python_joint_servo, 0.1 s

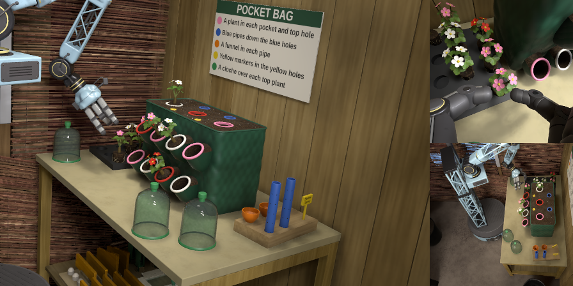R joints 18 56 26 141 53 -70 82, 537 -101 173, 43 -55 -71, -74 -67 6, 27, tips 0 -26 158, 30 125 157, 0 24 160, -30 124 157. Torso joints 609. Camera -953 -1412 682, 84 47 -27, 52 -85 11
arm.servo_j([0.322, 0.975, 0.455, 2.467, 0.922, -1.217, 1.428])
arm.gripper.move(0.027)
arm.move_thumb(0.000, -0.026, 0.158)
arm.move_index(0.030, 0.125, 0.157)
arm.move_middle(0.000, 0.024, 0.160)
arm.move_ring(-0.030, 0.124, 0.157)
torso.move(0.609)

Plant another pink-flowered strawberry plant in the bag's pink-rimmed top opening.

arm.servo_j([0.311, 1.041, 0.463, 2.457, 0.927, -1.279, 1.547])
arm.move_ring(-0.030, 0.124, 0.158)
